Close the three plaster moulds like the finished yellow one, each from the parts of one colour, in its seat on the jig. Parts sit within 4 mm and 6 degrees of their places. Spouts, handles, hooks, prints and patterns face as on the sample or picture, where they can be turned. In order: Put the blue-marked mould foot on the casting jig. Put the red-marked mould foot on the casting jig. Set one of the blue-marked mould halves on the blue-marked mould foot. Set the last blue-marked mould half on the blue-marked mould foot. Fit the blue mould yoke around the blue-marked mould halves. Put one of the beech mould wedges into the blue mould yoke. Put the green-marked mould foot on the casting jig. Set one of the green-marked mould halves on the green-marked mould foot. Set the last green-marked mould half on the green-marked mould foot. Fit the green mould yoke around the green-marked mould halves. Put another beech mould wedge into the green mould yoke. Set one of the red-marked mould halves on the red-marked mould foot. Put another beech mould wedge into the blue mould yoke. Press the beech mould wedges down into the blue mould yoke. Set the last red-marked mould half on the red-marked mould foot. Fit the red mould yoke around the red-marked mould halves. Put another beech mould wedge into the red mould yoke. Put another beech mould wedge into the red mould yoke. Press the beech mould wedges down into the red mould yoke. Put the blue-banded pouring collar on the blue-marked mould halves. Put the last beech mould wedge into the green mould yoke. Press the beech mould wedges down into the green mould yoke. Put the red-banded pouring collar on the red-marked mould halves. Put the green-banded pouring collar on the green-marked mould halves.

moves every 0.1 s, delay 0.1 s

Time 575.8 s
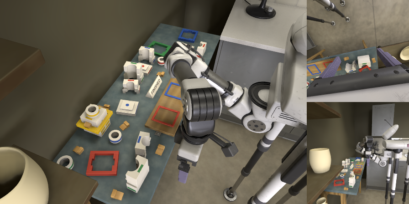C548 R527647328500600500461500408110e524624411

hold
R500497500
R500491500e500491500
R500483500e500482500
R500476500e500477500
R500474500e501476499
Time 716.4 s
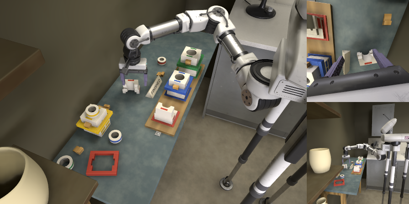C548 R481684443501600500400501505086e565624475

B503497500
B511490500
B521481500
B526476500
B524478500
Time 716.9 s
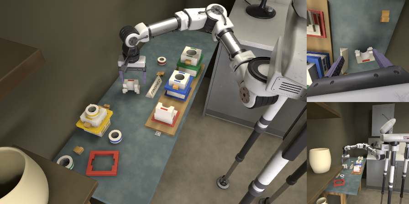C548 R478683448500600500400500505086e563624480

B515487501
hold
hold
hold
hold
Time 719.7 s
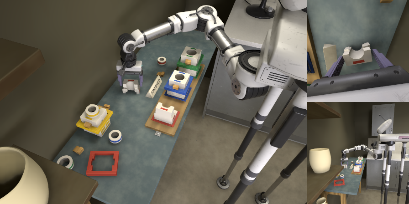C548 R475698457500600500400500506086e558631490

hold
R500500500500500500460
R500500500500500500490
R500500500500500500490
R500500500500500500490
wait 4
R500489500
R502477498
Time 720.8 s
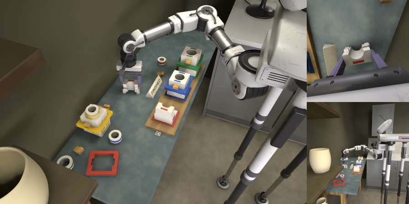C548 R474698457500600500400500506069e558631490

R513468490500502500500
R525466479500506499500
R537474470500509498500
R544486463499511497500e519497505
R548494461499512497500e517504506
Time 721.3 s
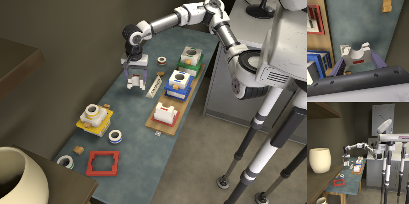C548 R484684449501600500401501514069e564621490

R549499460499513497500
R549501460499513497500
R547501461499511498500e508505503
R538501469499507498500e503512505
R527502478499504499500
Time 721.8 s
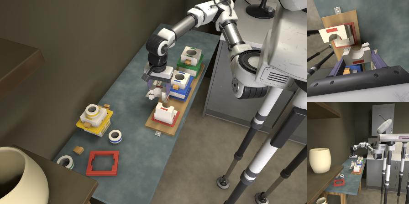C548 R510683428505600499407505535069e572621492

R514501488
R504500495
R500500499
hold
R500500500
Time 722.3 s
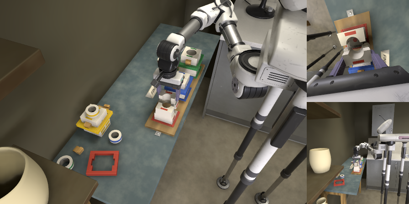C548 R518683422505600498408506539069e573622492

R500504498499500500500
R499509496
R500510496
R501508497
R503507498500500502500
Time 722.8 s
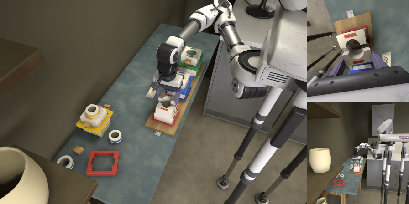C548 R517687421505600497408506538069e571624492

R503506498501500503500
R501505499502500503500
R500505499501500503500
R499503497
R498501496
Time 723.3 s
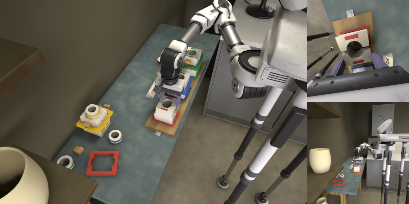C548 R518690420501600499408501539069e572624493

R498501496
R498501496
R499501497
R499501498
hold
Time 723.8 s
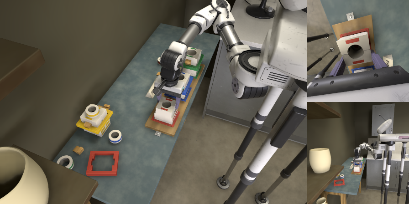C548 R517690418500600499408500539069e570623492

hold
R500501499500499500516
hold
hold
hold
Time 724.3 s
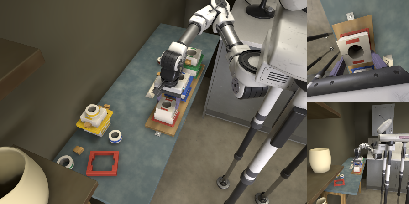C548 R517690418500600500408500538069e569623491

hold
hold
hold
hold
R500489500500500500524
R499477499500501500500
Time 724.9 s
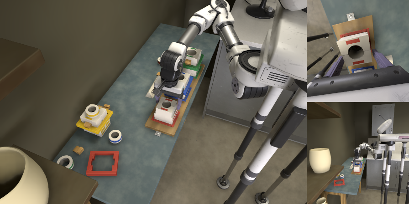C548 R517690418500600500407500538085e569623492

R492468494500502500500
R484466485500504500500e475497492
R471479473500511499500e455499485
R461497463500519499500e439505477
R457509459500524500500e439504471
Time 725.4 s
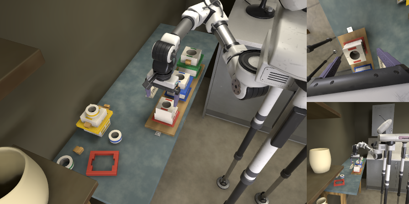C548 R508676409500600500413501550109e559620487

R457515458500526500500e446498466
R458518459500527500500e450502464
R458519460500527501500e451515464
R457520460500527501500e455515462
R457521460500527500500e460510458
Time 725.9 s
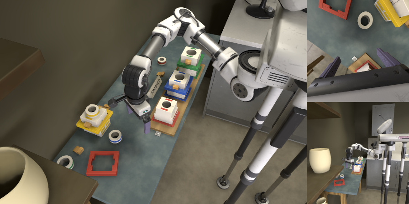C548 R485684387501600500447501585109e530623469

R458521460500527500500e464508455
R458520460500527501500e468510455
R458520460500524501500
R460520462500519501500
R467516469500512501500
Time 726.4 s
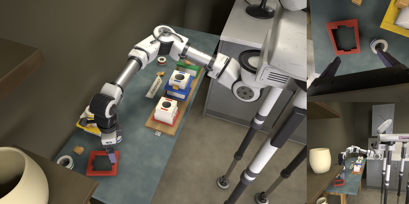C548 R465694367501600500488500599109e511628444

R476512478500505501500
R487507489
hold
hold
hold
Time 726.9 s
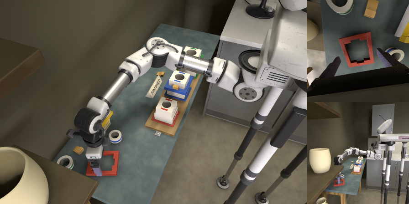C548 R454699357501600500499500600109e505633431

R501509500
R502517500500501501500
R501520500
R500517500
R500510500
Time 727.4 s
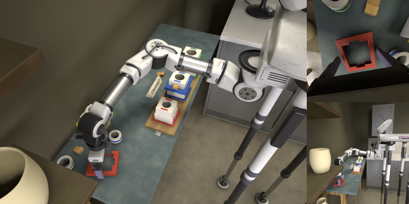C548 R454706357499600500500500600109e505635432

hold
hold
R501500500500500500460
R500500500500500500460
R500500500500500500460
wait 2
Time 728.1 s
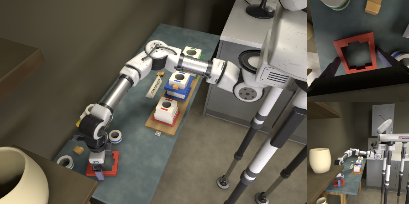C548 R455707357499600500500500600104e504637432

R500500500500500500460
R500500500500500500490
R500500500500500500490
R500500500500500500490
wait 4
R500488500
R502475502500499500500
R511465511501495500500
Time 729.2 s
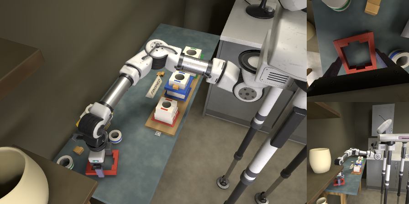C548 R455704357499600500500500600095e504636432

R523461521501490500500
R534465531501482500500
R542473537502474500500
R546481540503470499500
R547485542503470499500
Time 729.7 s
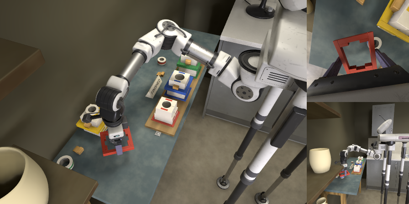C548 R471687372498600502468497595095e513624448

R548487542503470499500
R548488543503469499500
R548489543503469499500e540503542
R548490542503470498500e543507541
R548492542503474498500e546509538
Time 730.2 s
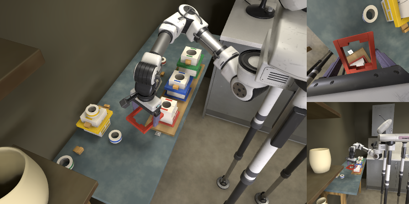C548 R497680395496600506422493562095e533621472

R546495540503479498500
R537501532502487499500
R525506522501494499500
R513506511
hold
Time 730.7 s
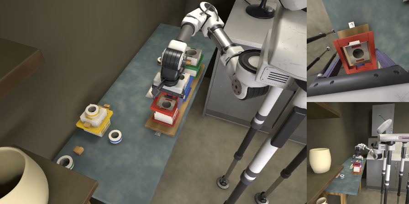C548 R516680412496600509408493538095e556626488

hold
hold
R499503501499500500500
R499506502
R499508504
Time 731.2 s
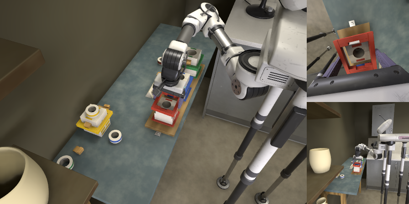C548 R516681412497600508408494539095e557627489

R499508504
R499508504498500500500
R499508503497500499500
R500511501495500498500
R500515498493500498500
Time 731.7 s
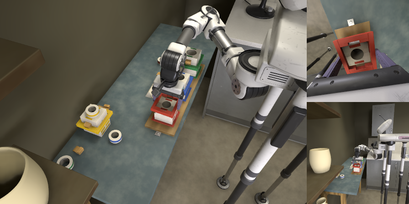C548 R515685414498600504408496539095e559631491

R500518498495500498500
R501518499
R501511500
R500503500
hold
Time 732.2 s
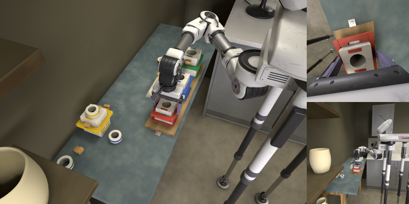C548 R516693414500600499408500539095e561638493

hold
R500501500500500500515
hold
hold
hold
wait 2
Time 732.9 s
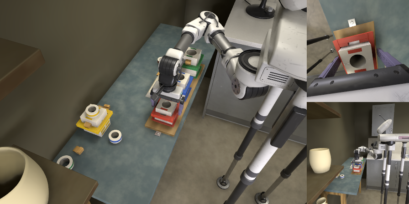C548 R516693414500600499408501539110e560638493

hold
hold
R500489500
R500478500
R499474500
R500476500
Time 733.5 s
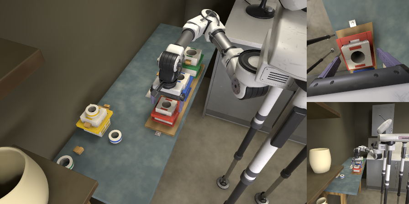C548 R516687414500600499408500539110e561636492

R500485500
hold
hold
hold
R493493502500500500460
R484487504500500501460
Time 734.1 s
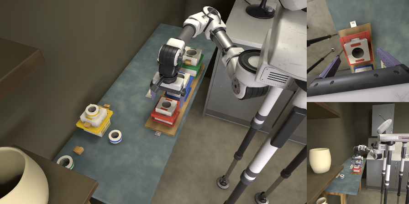C548 R516682414500600499408501539110e561633492

R470492507499501501460
R456502509
R447510511498502501460
R445515511497502502460
R445519512497502502469
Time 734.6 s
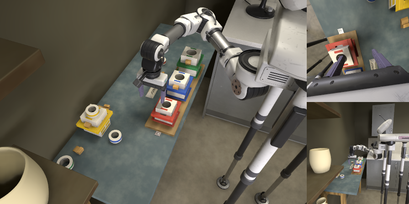C548 R497680418499600497409501540076e554634489

R444521512498502502500
R444521512498502503500e476517489
R445521512497502503500e475518487
R445520511497502502500e474518485
R448519511498502502500e474514483
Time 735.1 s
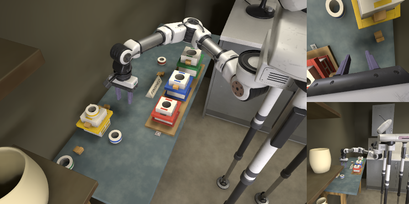C548 R467691424496600491410501544045e541642483

R458517509
R470512507
R484506503
hold
R499500500
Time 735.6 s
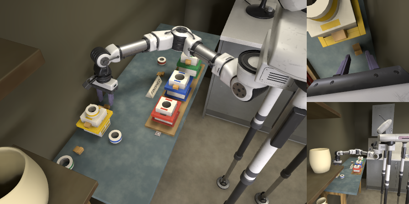C548 R448698428495599489411501545045e531647476

hold
R500501500
R501509501
R501518502499500500500
R500521501
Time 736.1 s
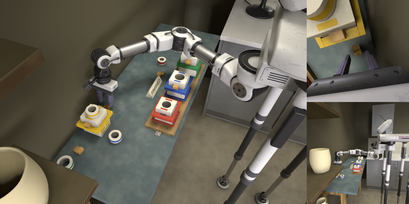C548 R448701428495599489411500545045e531648476

R500519500
R500511500
hold
hold
hold
R500500500500500500460
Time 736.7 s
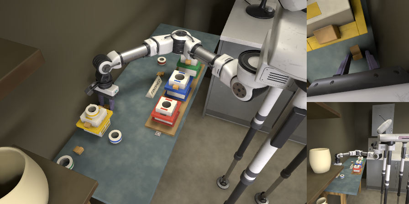C548 R448707429495599489411500545045e531652477

R500500499500500500460
R500500499500500500460
hold
R500500500500500500466
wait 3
R500488501
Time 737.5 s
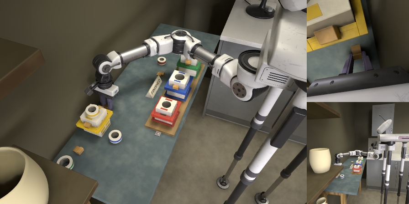C548 R448707428495599489411500545025e531652477

R500475501
R501460500500501500500
R501449498501504500500
R502443494501512499500
R503442487501519498500
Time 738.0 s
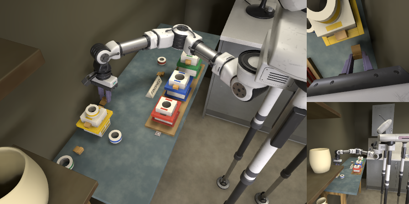C548 R448691428494599489412500548025e531643476

R507449475501526498500
R512460462501530499500
R515482451501532499500
R515501444500533499500
R510513442500533500500
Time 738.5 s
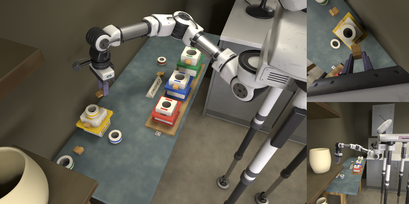C548 R453668412492600495445500583025e528626469

R503517442500533500500
R492518443500533500500e471499461
R482519445500532501500e469503454
R473523450500531502500e471507451
R469528456500530503500
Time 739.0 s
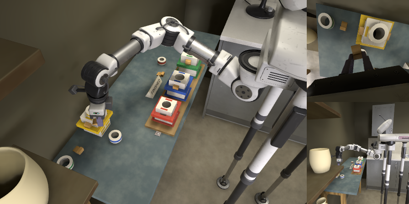C548 R452677381491600501503499600025e515624450

R473538466500523502500
R480547477499515502500
R489544489499508502500
R496535497
R499525500
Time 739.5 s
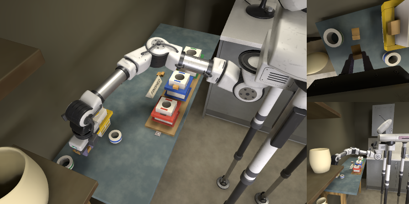C548 R441695364489599505538500592025e505634431

R500518501
R500514501
R500510501
R500505500
R500502500
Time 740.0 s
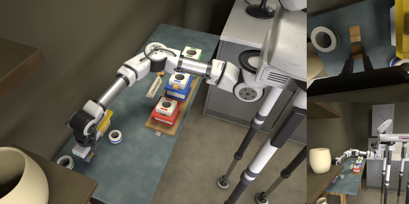C548 R440707364488599505539500592025e504638431

hold
hold
R500501500500500499519
hold
R500501500500500500500
hold
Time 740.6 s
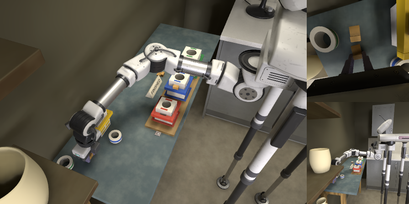C548 R440707364489599505539500592031e504639430

hold
hold
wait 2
R501490500
R501482500501500502500
R499482500505500511500
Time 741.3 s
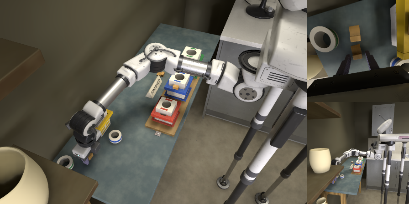C548 R440706364489599505539500592044e504638431

R498487501509500521500
R498491501511500527500
R499493501513499530500
R499493500513499530500
R500494500512500528500
